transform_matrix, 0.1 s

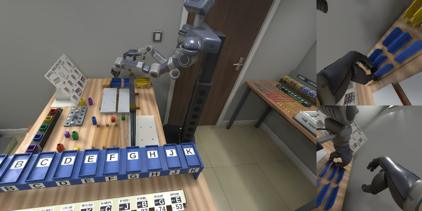R 561 -166 1047, 44 -24 -86, 90 13 42, 53, tips 15 13 124, 24 81 125, 6 81 125, -10 40 66, -22 39 59. L 660 -63 900, 30 8 -95, -26 97 0, 18, tips 15 -30 125, 24 -64 125, 6 -64 126, -10 -40 66, -21 -39 59. Base. Camera 221 1180 1610, 1 -79 -61, -99 -9 10
right matrix: -0.012 0.896 0.443 0.561 0.963 0.130 -0.236 -0.166 -0.269 0.424 -0.865 1.047; gripper: 0.053; thumb: 0.015 0.013 0.124; index: 0.024 0.081 0.125; middle: 0.006 0.081 0.125; ring: -0.010 0.040 0.066; little: -0.022 0.039 0.059
left matrix: -0.919 -0.261 0.295 0.660 -0.248 0.965 0.080 -0.063 -0.306 0.000 -0.952 0.900; gripper: 0.018; thumb: 0.015 -0.030 0.125; index: 0.024 -0.064 0.125; middle: 0.006 -0.064 0.126; ring: -0.010 -0.040 0.066; little: -0.021 -0.039 0.059
base: 0.000 0.000 0.000

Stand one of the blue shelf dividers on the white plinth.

right thumb: 0.015 0.014 0.124; ring: -0.010 0.041 0.066; little: -0.021 0.039 0.058
left matrix: -0.921 -0.244 0.303 0.658 -0.230 0.970 0.080 -0.066 -0.313 0.004 -0.950 0.891; gripper: 0.019; index: 0.023 -0.064 0.125; ring: -0.010 -0.041 0.066
